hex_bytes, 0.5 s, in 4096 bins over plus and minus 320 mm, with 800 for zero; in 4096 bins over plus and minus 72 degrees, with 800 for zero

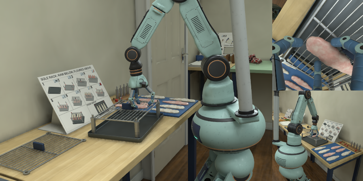R 9 391 1372, 12 99 0, -97 12 20, 64, tips 0 -41 140, 35 19 141, -34 20 141. Base. Camera 495, -1 23 97, 100 4 0

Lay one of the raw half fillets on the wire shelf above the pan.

7FF7FE7EA8008008008E080082A7FF7FF809806800800800800800800
